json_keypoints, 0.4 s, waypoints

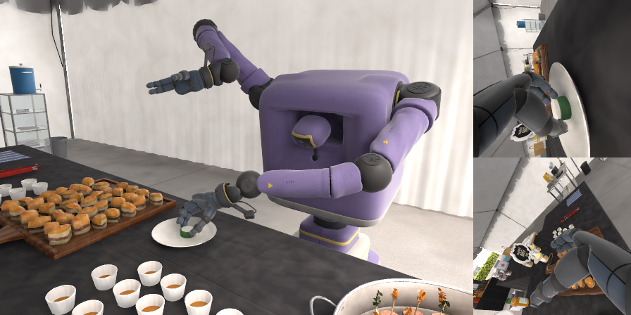R 522 -327 393, 99 3 -12, -1 -95 -32, 83, tips 17 -11 104, 26 92 107, 7 92 107. L 593 -169 31, 72 -24 -65, 27 96 -7, 43, tips 16 -7 106, 26 -66 107, 7 -66 107. Camera 1151 413 429, -77 -58 -25, -61 79 1
{"right": {"points": [403.0, -330.4, 406.7, 522.8, -278.6, 409.2, 521.6, -375.9, 376.6], "thumb": [16.7, -10.8, 104.2], "index": [26.3, 91.7, 106.6], "middle": [7.2, 91.7, 106.6]}, "left": {"points": [506.5, -140.0, 109.4, 601.0, -139.1, 29.0, 584.3, -199.5, 33.2], "thumb": [16.2, -7.2, 105.8], "index": [26.3, -65.5, 106.6], "middle": [7.2, -65.5, 106.6]}}

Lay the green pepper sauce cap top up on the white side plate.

{"right": {"points": [402.7, -330.3, 406.8, 522.4, -278.5, 409.3, 521.3, -375.8, 376.9]}, "left": {"points": [493.2, -121.2, 173.8, 592.5, -103.4, 92.4, 566.3, -197.5, 98.8], "thumb": [16.2, 6.8, 105.8], "index": [26.3, -86.1, 106.8], "middle": [7.2, -86.3, 106.5]}}
